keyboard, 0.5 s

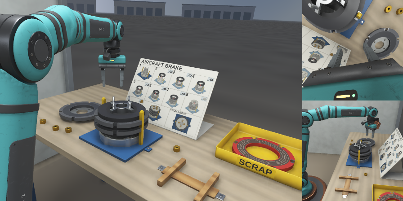R -156 293 976, 1 100 0, -99 0 -14, 64. Camera 482, 1 35 94, 100 -4 0

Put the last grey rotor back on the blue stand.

> a61 f66 w66
